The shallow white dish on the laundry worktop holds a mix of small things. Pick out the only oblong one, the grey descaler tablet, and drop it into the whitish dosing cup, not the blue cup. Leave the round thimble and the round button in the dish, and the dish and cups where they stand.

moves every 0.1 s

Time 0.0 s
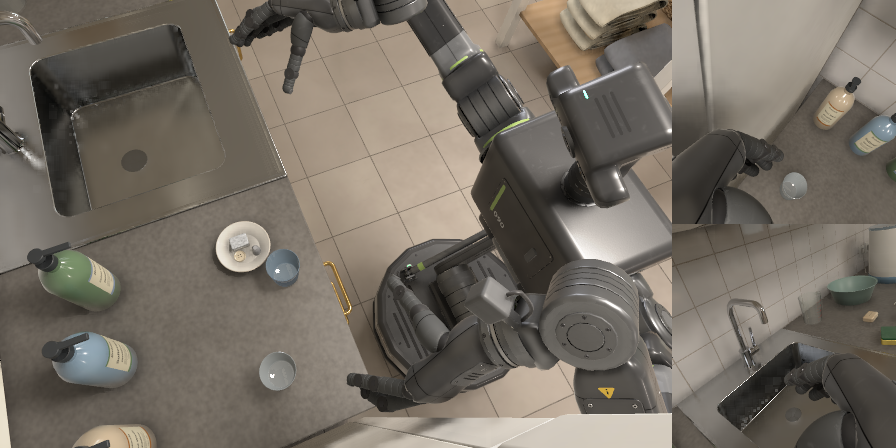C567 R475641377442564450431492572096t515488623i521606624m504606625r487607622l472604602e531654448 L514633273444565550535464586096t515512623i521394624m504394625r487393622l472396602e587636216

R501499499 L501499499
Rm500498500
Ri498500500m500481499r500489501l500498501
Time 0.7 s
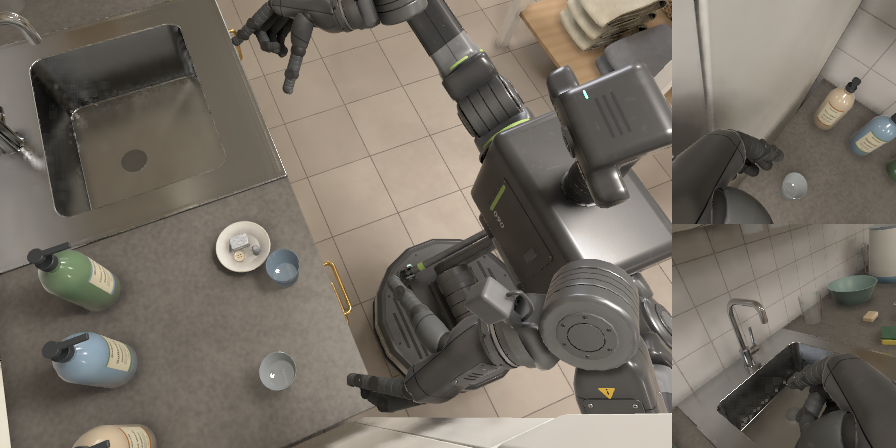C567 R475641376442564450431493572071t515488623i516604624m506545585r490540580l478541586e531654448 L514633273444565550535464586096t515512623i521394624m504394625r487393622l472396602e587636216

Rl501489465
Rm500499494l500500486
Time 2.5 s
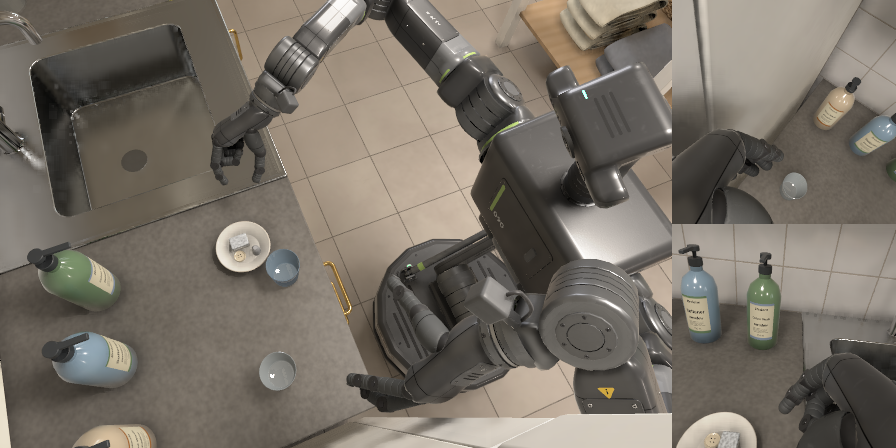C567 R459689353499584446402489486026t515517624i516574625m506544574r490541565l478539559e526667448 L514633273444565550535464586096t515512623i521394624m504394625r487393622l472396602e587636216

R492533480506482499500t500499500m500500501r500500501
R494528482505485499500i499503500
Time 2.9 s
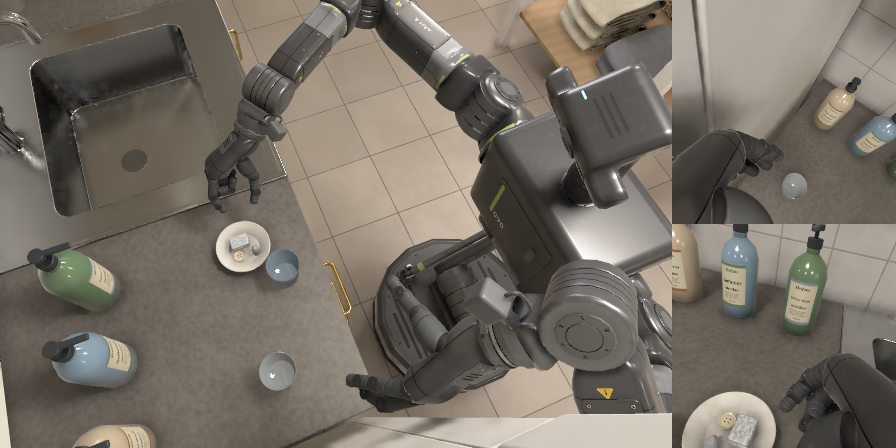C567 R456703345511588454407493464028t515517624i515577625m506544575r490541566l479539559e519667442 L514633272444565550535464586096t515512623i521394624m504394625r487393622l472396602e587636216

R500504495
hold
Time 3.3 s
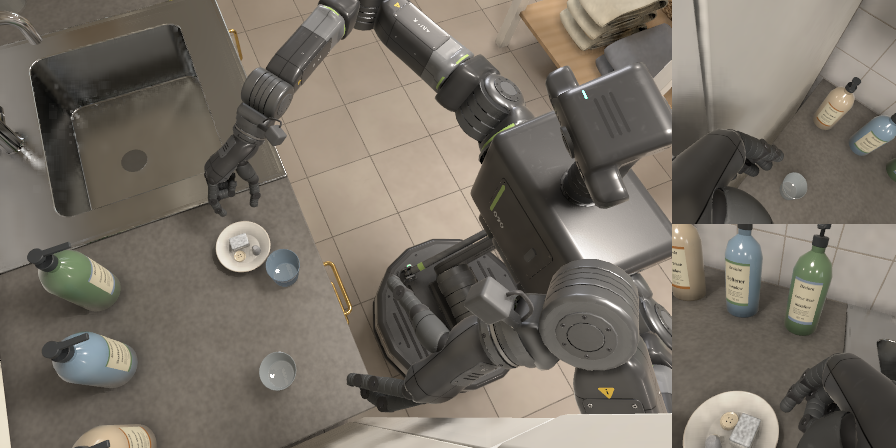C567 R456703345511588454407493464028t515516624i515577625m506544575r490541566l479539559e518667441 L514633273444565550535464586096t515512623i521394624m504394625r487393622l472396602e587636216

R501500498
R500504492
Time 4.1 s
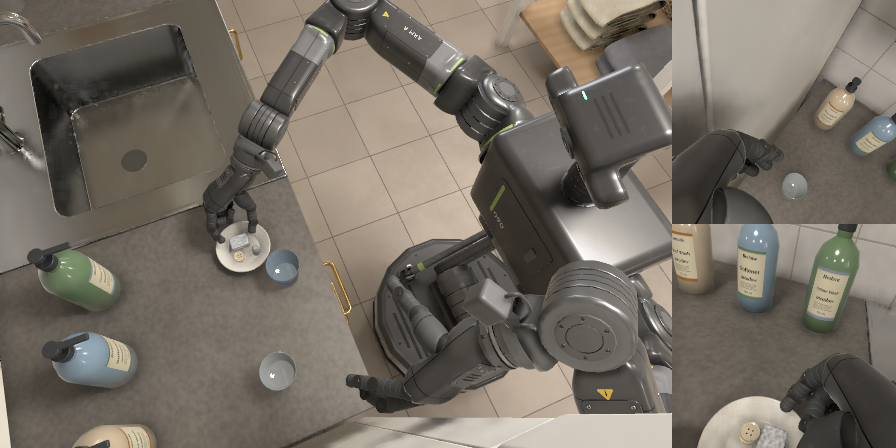C567 R455712334512588454407493463028t515516624i515577625m506544575r490541566l479539559e512666433 L514633272444565550535464586096t515512623i521394624m504394625r487393622l472396602e587636216

R501515497
R501512499
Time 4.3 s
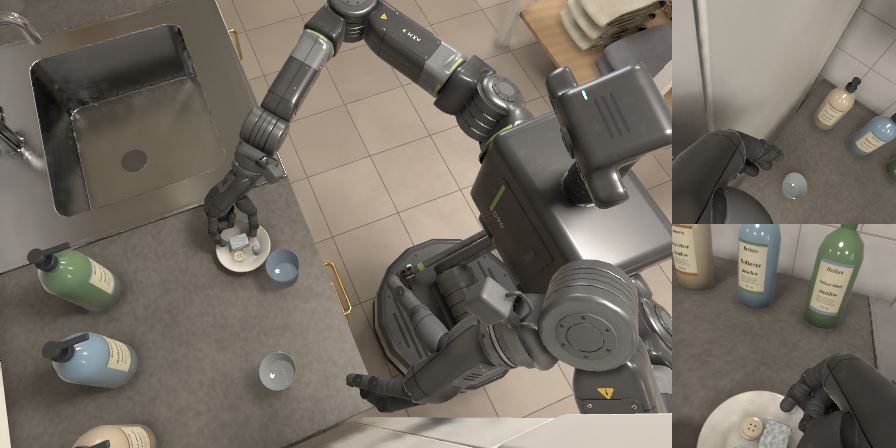C567 R455716333512588454408493463028t515516624i515577625m506544575r490541566l479539559e511667433 L514633273444565550535464586096t515512623i521394624m504394625r487393622l472396602e587636216

R502510500
R501507500
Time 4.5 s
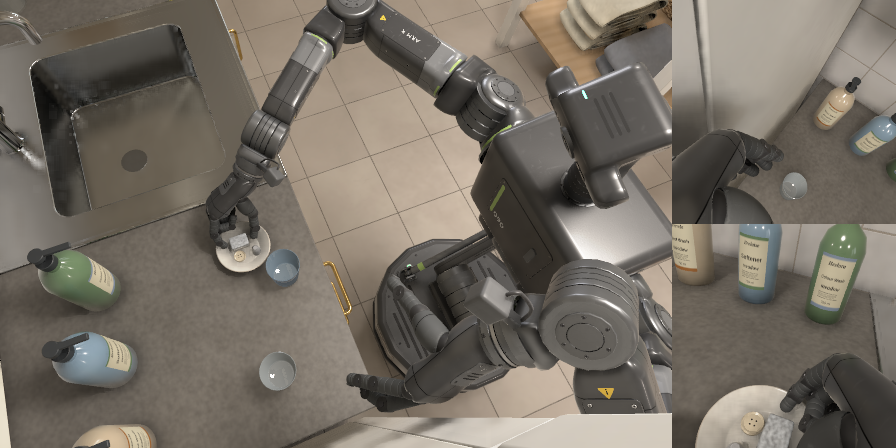C567 R455718334512588454407493463028t515516624i515577625m506544575r490541566l479539559e511668433 L514633273444565550535464586096t515512623i521394624m504394625r487393622l472396602e587636216

R501505500
hold
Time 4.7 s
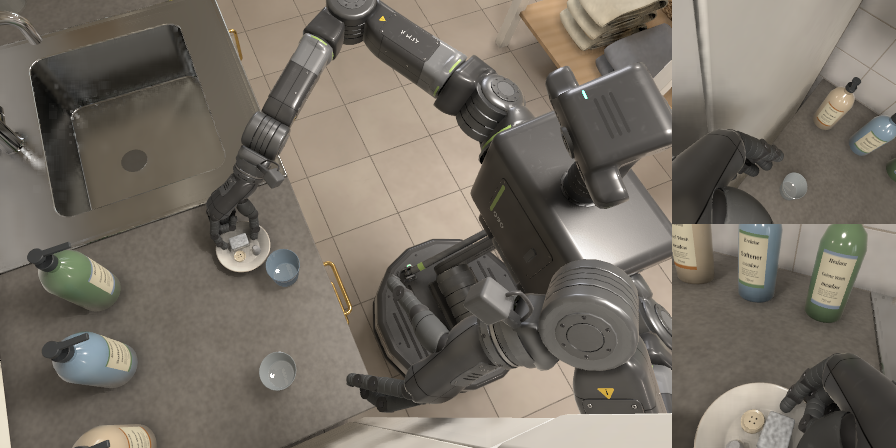C567 R455719333512588454407493463028t515516624i515576625m506544575r490541566l479539559e511668433 L514633273444565550535464586096t515512623i521394624m504394625r487393622l472396602e587636216

hold
R501500500
Ri500501500
Rt500501500i500500501
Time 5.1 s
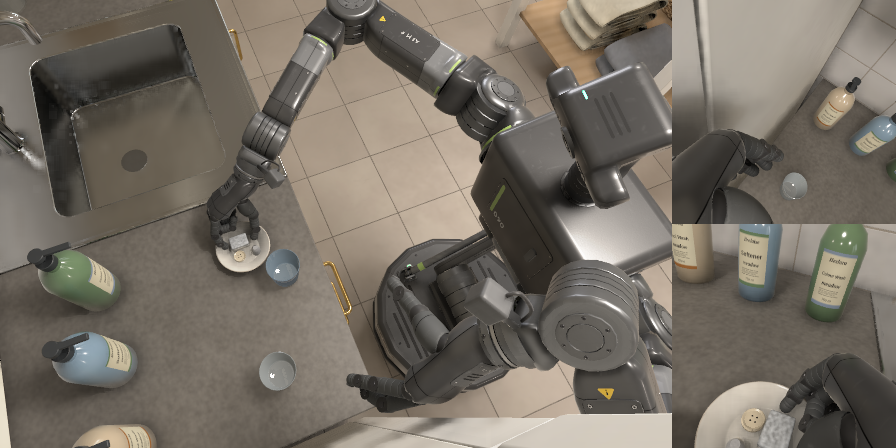C567 R455719333512588454407493463028t515516624i515576625m506544575r490541566l479539559e511669433 L514633272444565550535464586096t515512623i521394624m504394625r487393622l472396602e587636216

Rt500506500i500495500
Rt500505500
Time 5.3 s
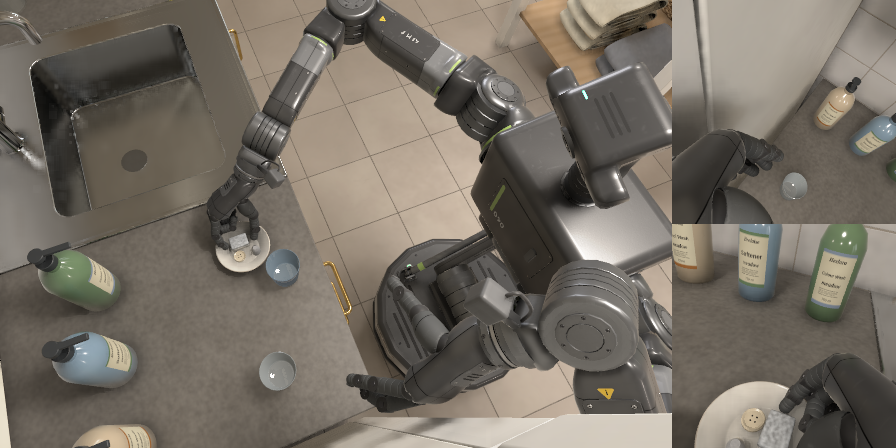C567 R455719334512588454407493463026t515518624i515575626m506544575r490541566l479539559e511669433 L514633272444565550535464586096t515512623i521394624m504394625r487393622l472396602e587636216

Rt500505500i500494500
Rt500504500i500495500
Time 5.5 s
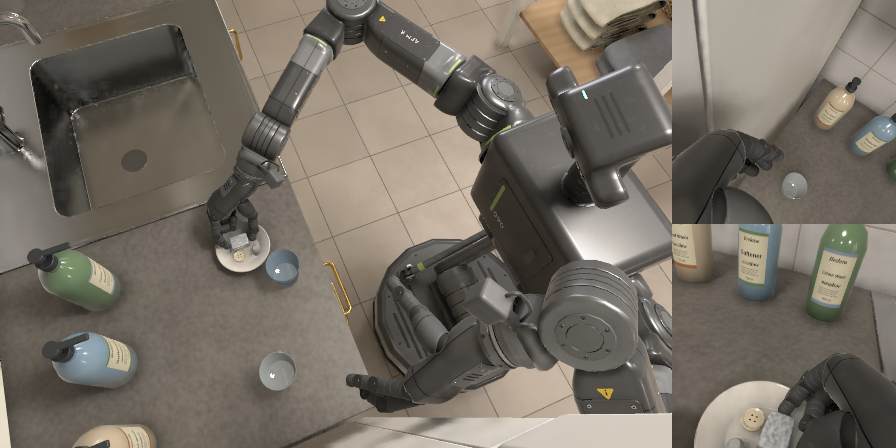C567 R455720334512588454407493463021t516521624i515572625m506544575r490541566l479539559e511669433 L514633272444565550535464586096t515512623i521394624m504394625r487393622l472396602e587636216

Rt500504500i500495500
Rt500502499i500497499
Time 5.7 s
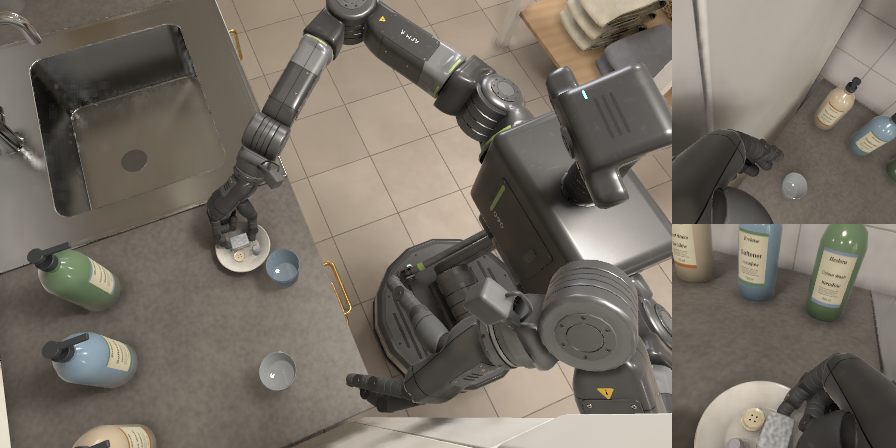C567 R455720334512588454407493463020t516522625i515570626m506544575r490541566l479539559e511669433 L514633272444565550535464586096t515512623i521394624m504394625r487393622l472396602e587636216

Rt500507498i501492498m500500498r500500498l500500499
Rt500512498i501488497m500500497r500500497l500500497
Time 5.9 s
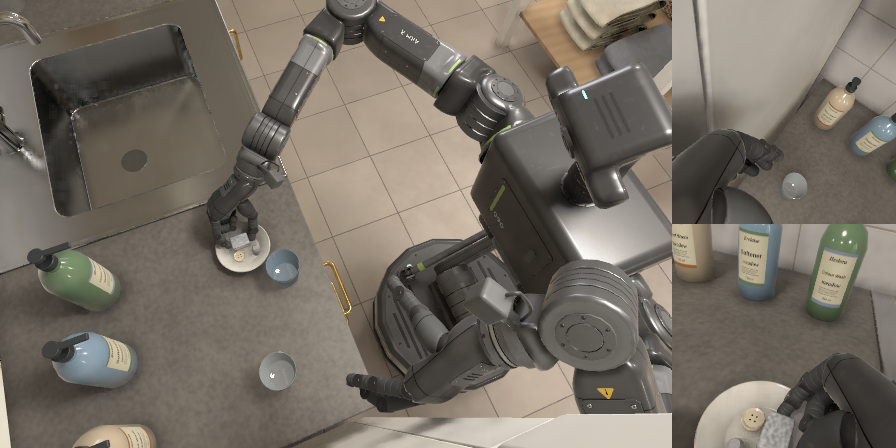C567 R455720334512588454407493463019t516522624i515569625m506544574r490541566l479539559e511669433 L514633272444565550535464586096t515512623i521394624m504394625r487393622l472396602e587636216

R501493500t500511498m500500497
R501486500t500506499i500494499m500500497r500500497l501500497
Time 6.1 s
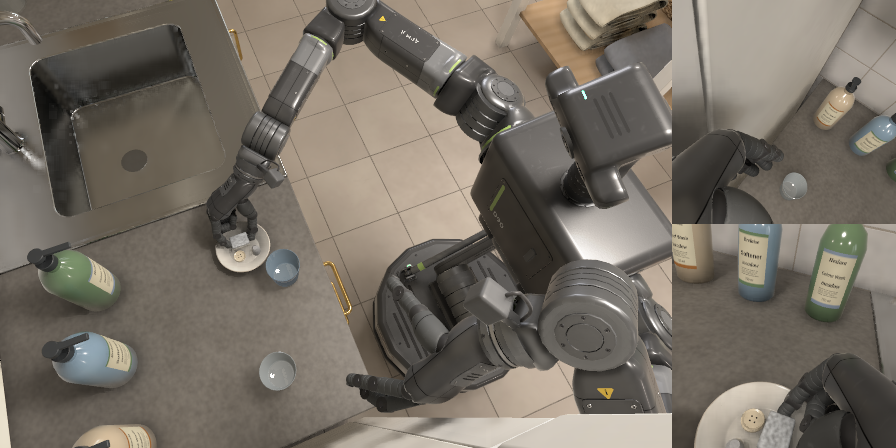C567 R455718334512588454407493463018t515523624i515569625m506544572r490540563l479539557e511668433 L514633272444565550535464586096t515512623i521394624m504394625r487393622l472396602e587636216

R504475497t501505499i501495499m500500497r500500497
R507468492500501500500m500500497l500501498
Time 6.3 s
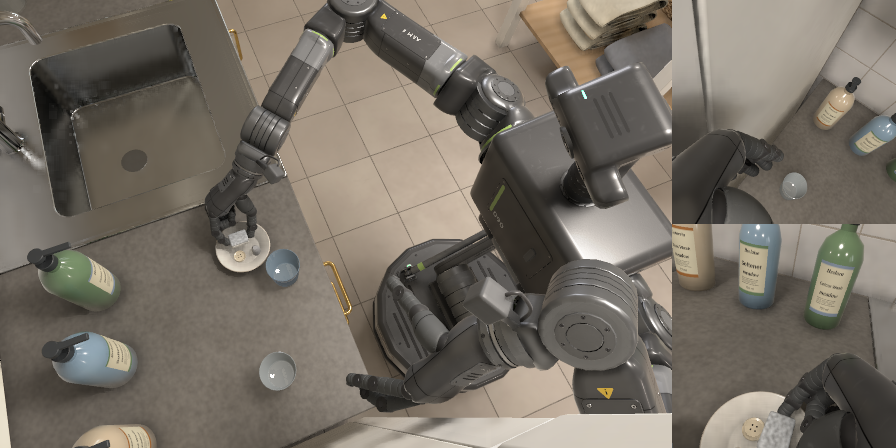C567 R455713333512588454407493463019t515522624i515569625m506544570r490540561l479539555e511667433 L514633273444565550535464586096t515512623i521394624m504394625r487393622l472396602e587636216

R512465481500504500500m500500497r500500497
R516466467500507500500m500500497r499501498l500501499e491478481
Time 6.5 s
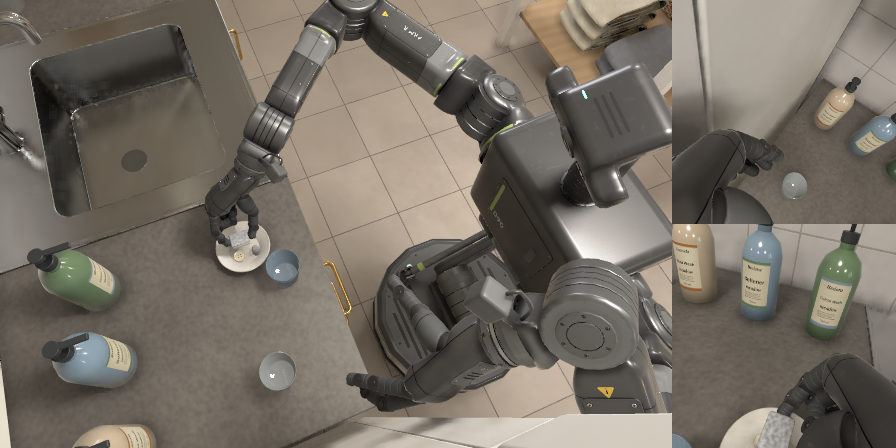C567 R458706329510588454406493466019t515522624i516569625m506544568r490540560l479540554e511665432 L514633273444565550535464586096t515512623i521394624m504394625r487393622l472396602e587636216

R520473455500508500500e485475468
R521480448500509500500i500495499r500501499l500501499
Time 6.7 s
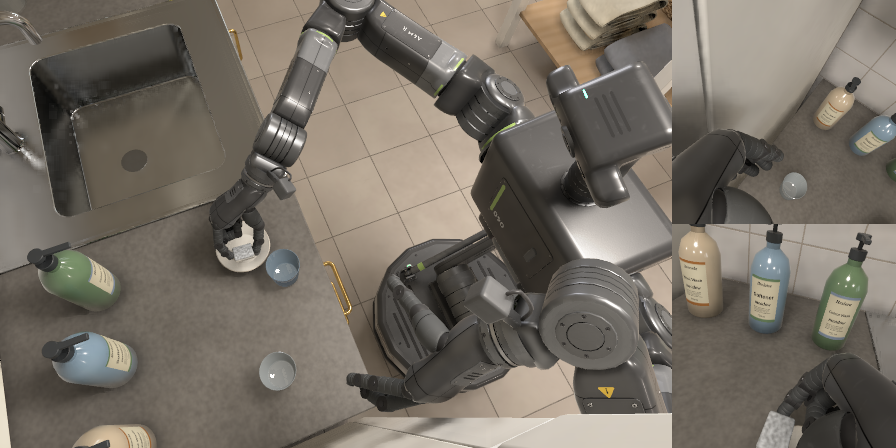C567 R460702322508588453405493470019t515522624i515569625m506544566r490541559l479540554e508659426 L514633273444565550535464586096t515512623i521394624m504394625r487393622l472396602e587636216

R521487445500509500500r500501499
R520491445500510501500
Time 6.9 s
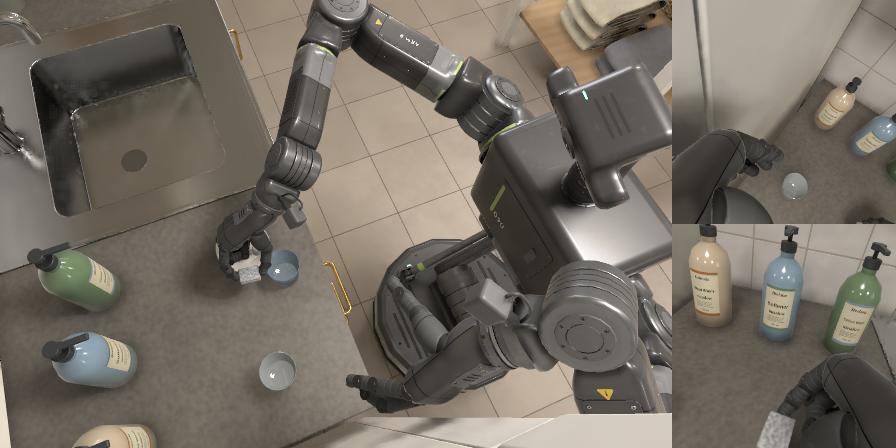C567 R465699308505588453403493478019t516522624i515569625m506544566r490542559l478541553e504656416 L514633272444565550535464586096t515512623i521394624m504394625r487393622l472396602e587636216

R520495445500510501500e485484443
R520497446500509500500e489485440
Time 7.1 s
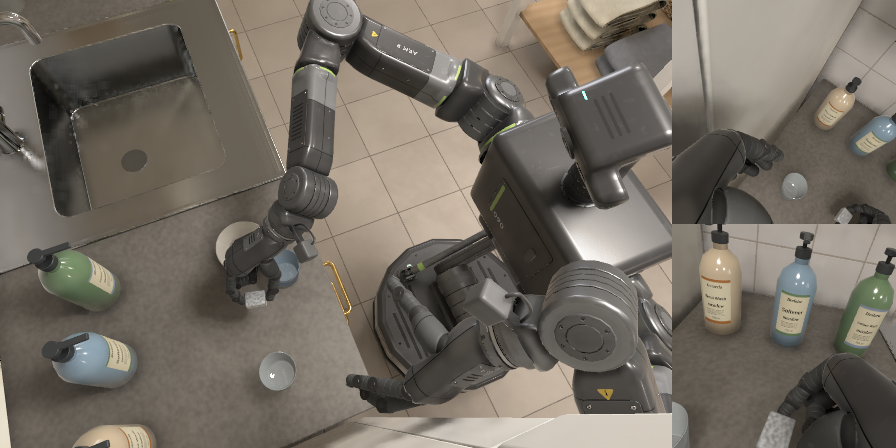C567 R469699296501588453401493485019t516522624i515569625m506544566r490542559l478541553e501652405 L514633272444565550535464586096t515512623i521394624m504394625r487393622l472396602e587636216

R519499449499508500500e493489442
R518501453499508500500
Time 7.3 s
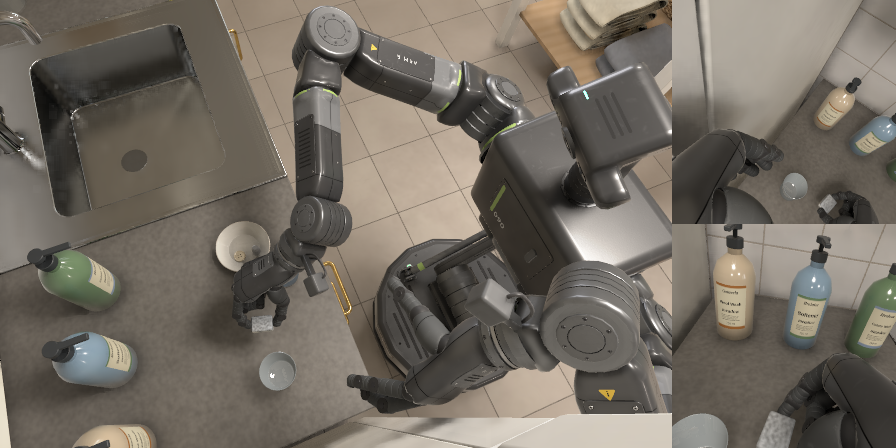C567 R472698288499588453401493489019t516522624i515569625m506544566r490542559l478541553e499650393 L514633272443565550535464586096t515512623i521394624m504394625r487393622l472396602e587635216

R516504460500507500500
R514503465500506500500
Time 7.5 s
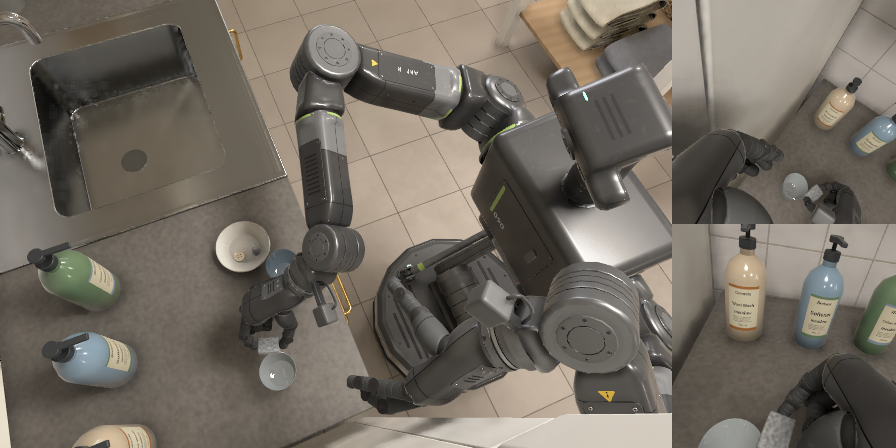C567 R475699280497588453400493494019t516522624i515569625m506544566r490542559l478541553e499649383 L514633272444565550535464586096t515512623i521394624m504394625r487393622l472396602e587636216

R511506473500504500500
R509508479
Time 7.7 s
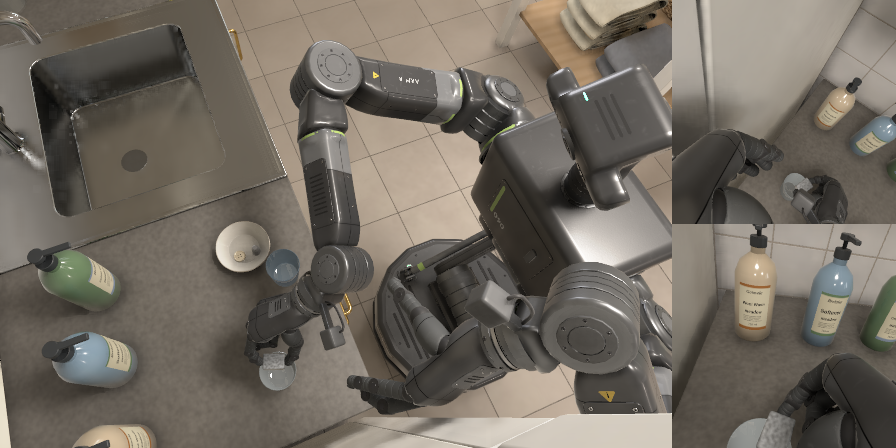C567 R477701272495588453400493498019t516522624i515569625m506544566r490542559l478541553e499649375 L514633272443565551535464586096t515512623i521394624m504394625r487393622l472396602e587636216

R505510488500501501500
R502509495
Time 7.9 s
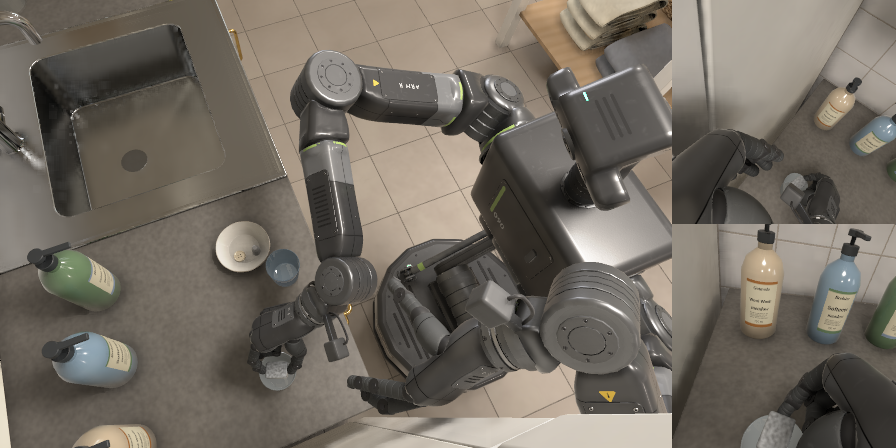C567 R478703270494588453400493498019t516522624i515569625m506544566r490542559l478541553e499650371 L514633272443565551535464586096t515512623i521394624m504394625r487393622l472396602e587636216

R501506500
hold
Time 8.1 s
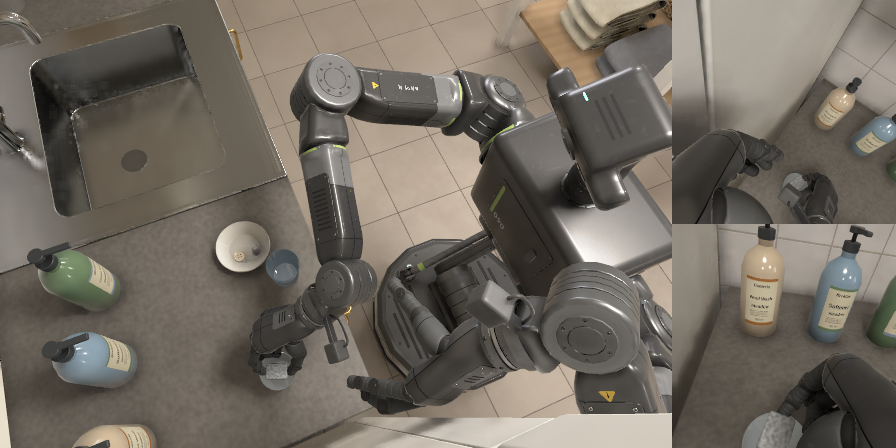C567 R478705270494588453400492498019t516522624i515569625m506544566r490542559l478541553e499651370 L514633272444565551535464586096t515512623i521394624m504394625r487393622l472396602e587636216

R501500502
hold
hold
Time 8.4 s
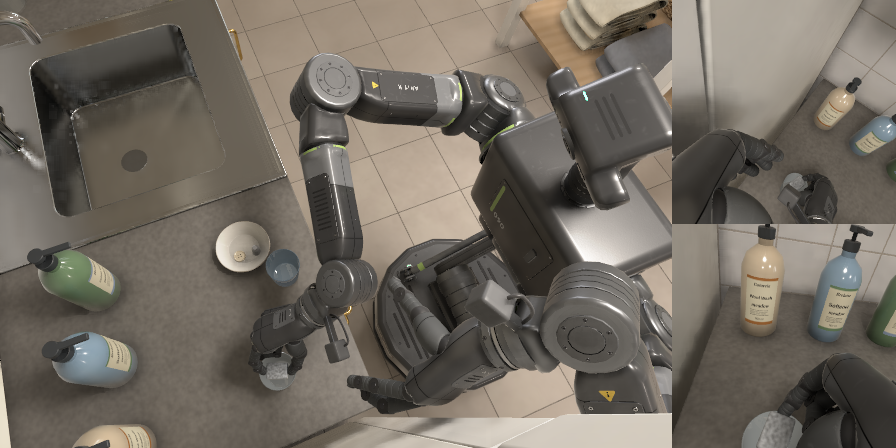C567 R478705270494588453400492498019t516522624i515569625m506544566r490542559l478541553e499651371 L514633272444565551535464586096t515512623i521394624m504394625r487393622l472396602e587636216

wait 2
R501498502
R501497502
hold
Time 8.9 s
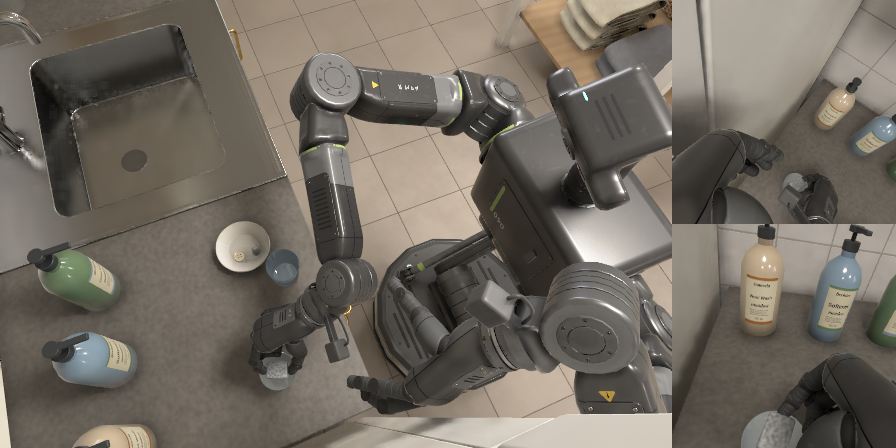C567 R478705270494588453400492498019t516522624i515569625m506544566r490542559l478541553e499651371 L514633272444565551535464586096t515512623i521394624m504394625r487393622l472396602e587636216

hold
hold
Rt500504499i501496499
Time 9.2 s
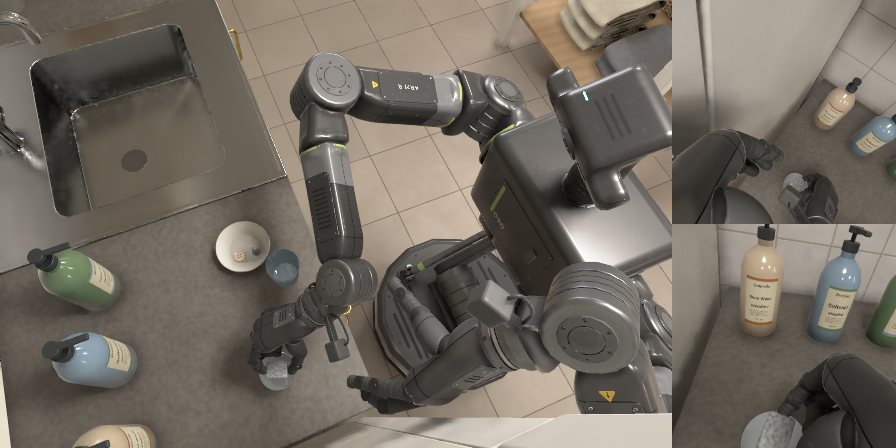C567 R478704270494588453400492498019t516522624i515569625m506544566r490542559l478541553e499651371 L514633272444565551535464586096t515512623i521394624m504394625r487393622l472396602e587636216

Rt500501500i500499500
Rt500499500i500501500
Rt500499500i500501500
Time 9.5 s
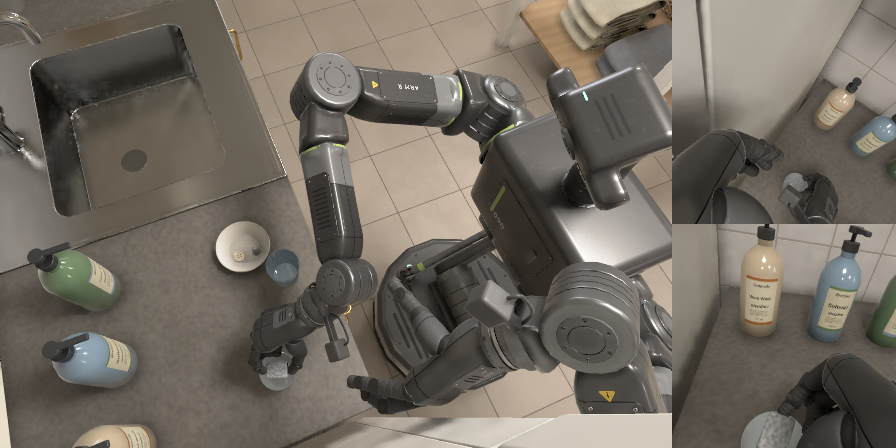C567 R478704270494588453400492498021t515521624i515570625m506544566r490542559l478541553e499651371 L514633272444565551535464586096t515512623i521394624m504394625r487393622l472396602e587636216

Rt500498500i500502500
Rt500497500i500503500
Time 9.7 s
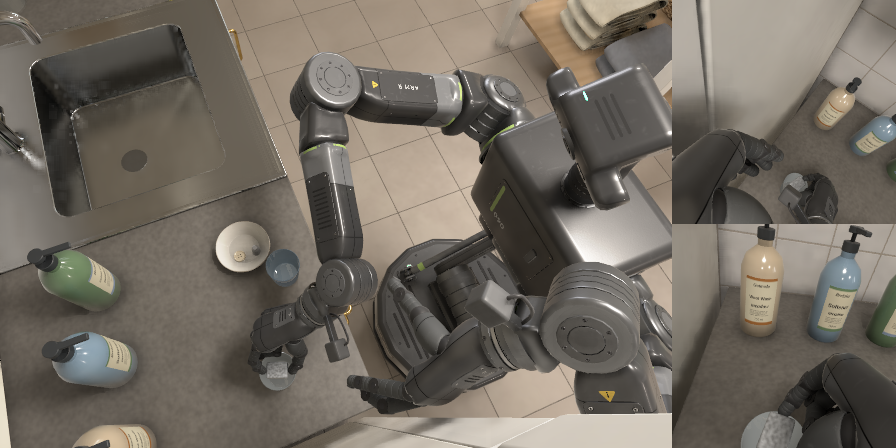C567 R478704270494588453400492498021t515520624i515571625m506544566r490542559l478541553e499651371 L514633272444565551535464586096t515512623i521394624m504394625r487393622l472396602e587636216

Rt500494500i500507500m500500502r500500501l500499501
Rt500489500i500512500m500500505r500499504
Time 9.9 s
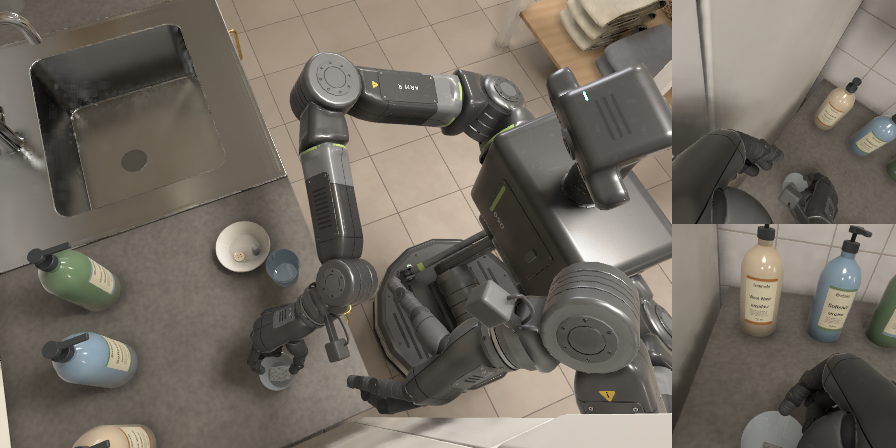C567 R478704270494588453400492498026t515518624i515574625m506544567r490542559l478541553e499651371 L514633272444565551535464586096t515512623i521394624m504394625r487393622l472396602e587636216

Rt500489500i500512500m500500506r500499505l500500502
Rt500493500m500500505r500499505l500500502
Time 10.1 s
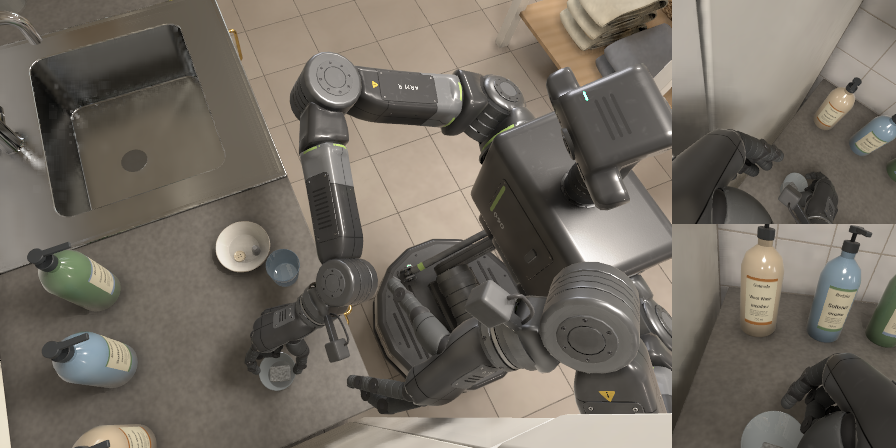C567 R478704270494588453400492498037t515510624i515583625m506544571r490541562l478540555e499651371 L514633272444565551535464586096t515512623i521394624m504394625r487393622l472396602e587636216

Rm500500503r500499503
Rm500500502r500500502l500500502
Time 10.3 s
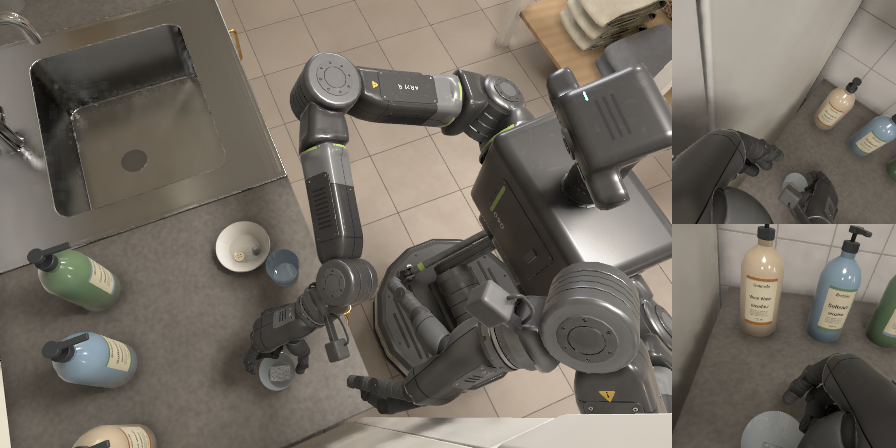C567 R478704270494588453400492498041t515508624i515586625m506544573r490540564l478540556e499651371 L514633272444565551535464586096t515512623i521394624m504394625r487393622l472396602e587636216

R500497502
R501488503r500500501l500500502
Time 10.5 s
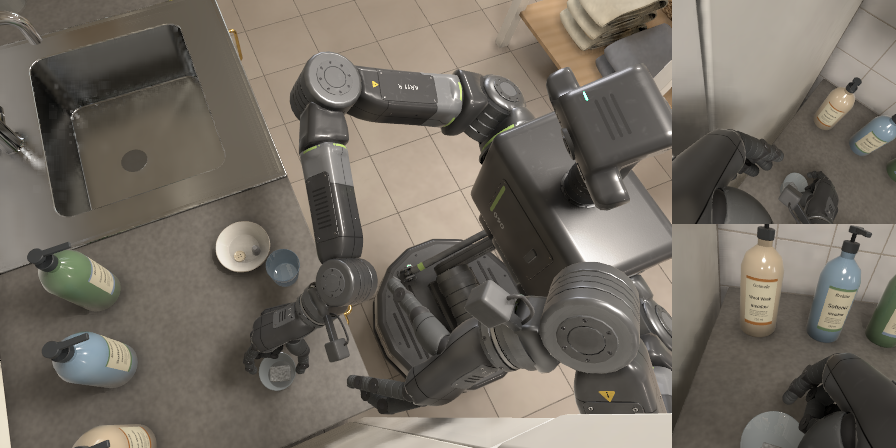C567 R478704270494588453400492498042t515507624i515586625m506544574r490540565l478540557e499651371 L514633272444565551535464586096t515512623i521394624m504394625r487393622l472396602e587636216

R501477508
R501468520l501499502
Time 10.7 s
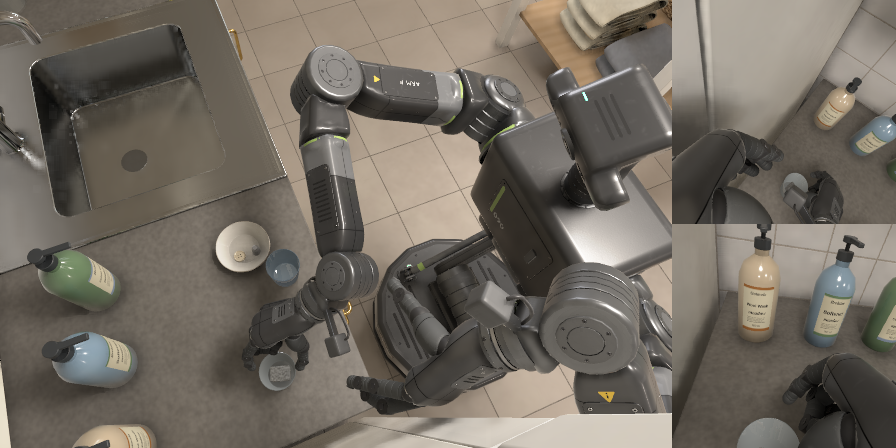C567 R478699272494588453400492498042t515507624i515586625m506544574r490540566l478540558e499649372 L514633272444565551535464586096t515512623i521394624m504394625r487393622l472396602e587636216

R501466533
R501469543e505485542
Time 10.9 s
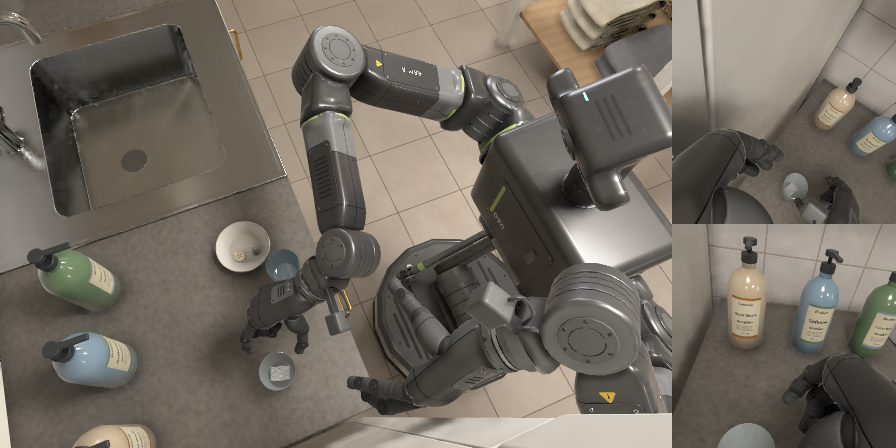C567 R478693277494588453400492498042t515507624i515586625m506544574r490540566l479539559e500646379 L514633272443565551535464586096t515512623i521394624m504394625r487393622l472396602e587636216

R501477546500500499500e506489545
R501483540
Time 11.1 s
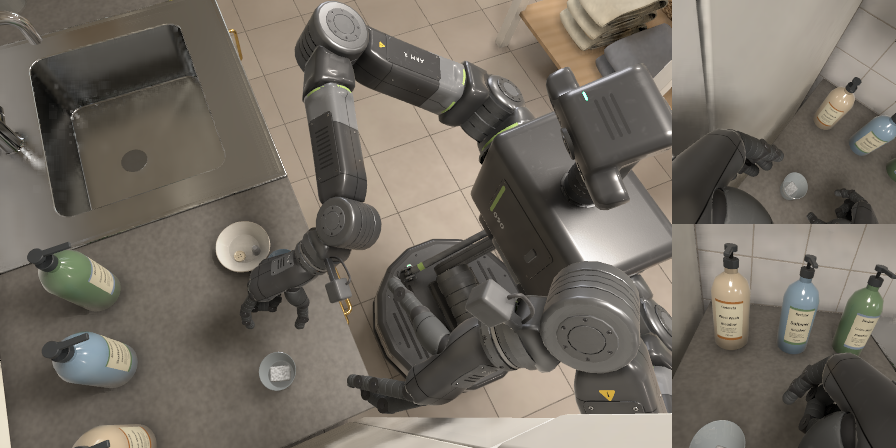C567 R478688288494588453400493499042t515507624i515586625m506544574r490540566l479539559e501643388 L514633272444565551536464586096t515512623i521394624m504394625r487393622l472396602e587636216

R501488530
R501494515
